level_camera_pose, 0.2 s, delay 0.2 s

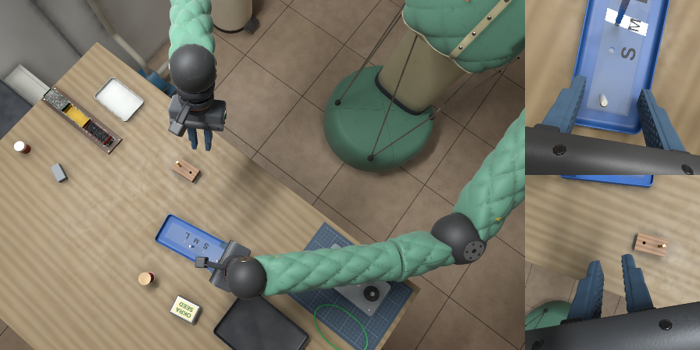R -129 820 250, -5 91 -41, -99 0 12, 20. L -103 1018 -4, -38 90 20, 46 -1 89, 53. Camera 1913, 1 98 21, 100 -1 0
R468705312495591459401500512020 L474755249462590520546499589053

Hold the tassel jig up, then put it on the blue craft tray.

L481740246
